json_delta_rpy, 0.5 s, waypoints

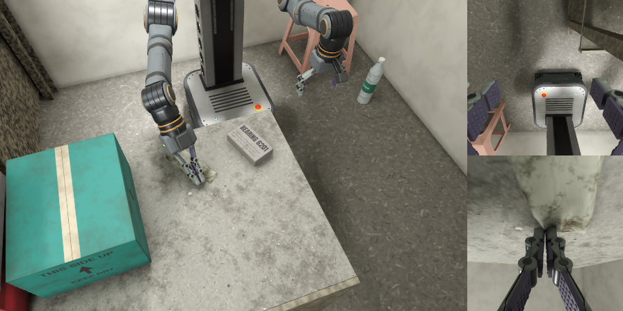R 763 -332 805, 58 19 -79, -31 95 0, 1. L 597 96 828, 0 0 -100, 0 -100 0, 106. Camera 1212 -388 1590, -52 18 -84, 32 95 1

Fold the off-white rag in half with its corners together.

{"right": {"position": {"x": -13.4, "y": 12.1, "z": 15.4}, "rotation": {"roll": 0.2, "pitch": 0.5, "yaw": 0.4}, "grip": 0.00}, "left": {"position": {"x": -0.3, "y": -0.1, "z": 0.2}, "rotation": {"roll": -0.1, "pitch": -0.1, "yaw": 0.0}}}
